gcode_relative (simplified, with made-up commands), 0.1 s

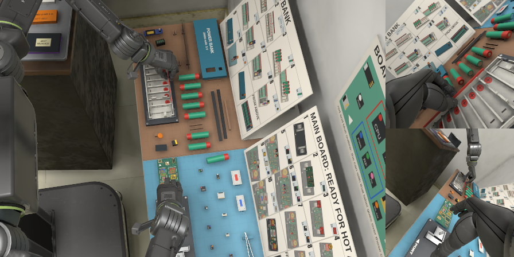R 409 -101 935, 0 0 -100, 9 100 0, 81, tips 13 -10 103, 18 89 104, 3 90 105, -11 90 102, -24 88 86. L 472 308 885, 7 0 -100, -99 10 -7, 0, tips 13 -32 105, 21 -45 106, 5 -44 106, -8 -35 52, -18 -34 47. Base. Camera 417 -417 2140, 7 39 -92, 99 -16 1

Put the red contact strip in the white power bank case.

T2 G91 G1 X0.0 Y0.0 Z0.0 A0.0 B0.0 C0.0 S3.0
T2 M100 (thumb) -0.1 0.9 -0.1
T2 M100 (index) 0.1 -1.3 -0.1
T2 M100 (middle) 0.0 -1.2 -0.3
